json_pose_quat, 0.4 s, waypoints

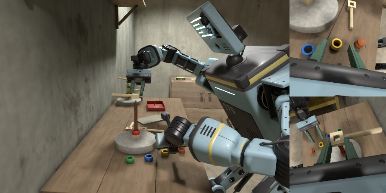R 573 -50 1021, 23 73 -64, 95 -30 0, 32. L 475 113 831, -5 -77 -64, -100 6 1, 53. Base. Camera 705 885 1225, -17 -96 -23, -98 18 0
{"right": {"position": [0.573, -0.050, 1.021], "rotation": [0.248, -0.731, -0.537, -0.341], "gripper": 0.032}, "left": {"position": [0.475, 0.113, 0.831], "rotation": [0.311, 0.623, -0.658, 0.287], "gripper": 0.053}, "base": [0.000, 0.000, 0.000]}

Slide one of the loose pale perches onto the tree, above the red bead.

{"right": {"position": [0.572, -0.051, 0.935], "rotation": [0.247, -0.733, -0.533, -0.343], "gripper": 0.023}, "left": {"position": [0.475, 0.099, 0.811]}}
